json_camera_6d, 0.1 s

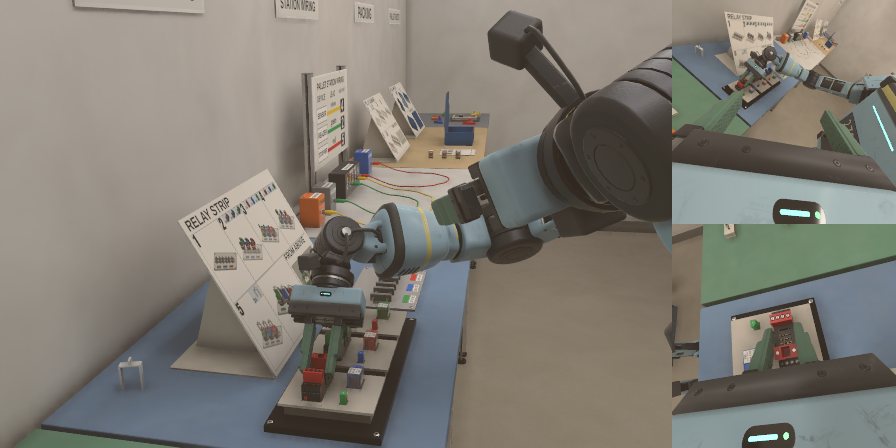R -27 212 971, -15 87 -47, -97 -4 23, 27. L 141 -32 518, -10 7 99, 92 -37 12, 110. Base. Camera 542, -3 -96 -28
{"right": {"position": [-0.027, 0.212, 0.971], "rotation": [-0.181, -0.489, -0.854, -0.972, -0.042, 0.230], "gripper": 0.027}, "left": {"position": [0.141, -0.032, 0.518], "rotation": [-0.370, -0.929, 0.025, 0.924, -0.365, 0.117], "gripper": 0.110}, "base": [0.000, 0.000, 0.000]}

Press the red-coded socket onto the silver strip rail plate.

{"right": {"position": [-0.027, 0.204, 0.969], "rotation": [-0.181, -0.488, -0.854, -0.972, -0.043, 0.230], "gripper": 0.000}, "left": {"position": [0.141, -0.033, 0.518], "rotation": [-0.370, -0.929, 0.025, 0.924, -0.365, 0.117], "gripper": 0.110}, "base": [0.000, 0.000, 0.000]}
